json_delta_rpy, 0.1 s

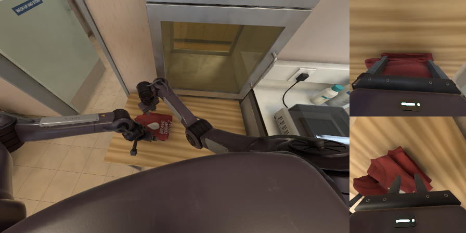R 551 21 128, 10 1 -99, 48 -88 4, 37. L 407 80 84, 22 -11 -97, 47 88 1, 110. Base. Camera 122 -16 741, 50 -13 -86, -26 -97 0

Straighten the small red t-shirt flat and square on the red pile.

{"right": {"position": {"x": -0.1, "y": 0.6, "z": -0.6}, "rotation": {"roll": -0.2, "pitch": 0.3, "yaw": 2.7}}}
